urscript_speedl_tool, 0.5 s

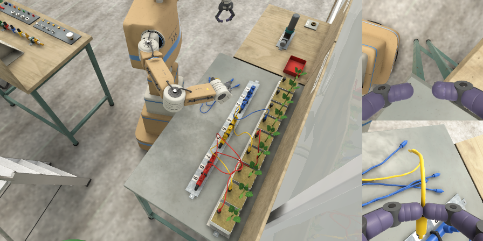R 231 1057 867, 15 65 74, 76 -55 33, 0, tips 0 -8 130, 0 7 131. L 289 1048 1416, 6 100 -1, 98 -6 16, 18, tips 0 18 130, 0 -17 131. Base. Camera 2083, 0 85 52, 100 0 0

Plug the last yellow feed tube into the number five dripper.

speedl(in_tool([0.191, 0.167, -0.067, -0.71, 0.51, -0.48]), a=5) # right
rq_move(255) # right
set_thumb([0.000, 0.001, -0.002]) # right
set_index([0.000, 0.000, 0.000]) # right
speedl(in_tool([0.000, 0.000, 0.000, 0.00, 0.00, 0.00]), a=5) # left
rq_move(219) # left
set_thumb([0.000, 0.000, 0.000]) # left
set_index([0.000, 0.000, 0.000]) # left
set_base([0.000, 0.000, 0.000])
